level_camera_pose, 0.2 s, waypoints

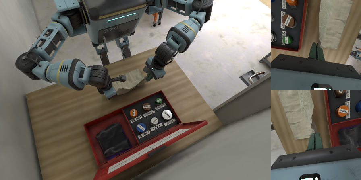R -83 716 340, 19 97 13, 45 3 -89, 2. L 107 718 435, -24 97 -7, -44 -4 90, 2. Base. Camera 1690, 4 89 45, 100 -5 0
R479679335519597513545503411002 L527679359476597493456496590002 B500500500

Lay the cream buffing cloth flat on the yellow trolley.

R482683330519598511545501411003 L530683353473596498458490590000
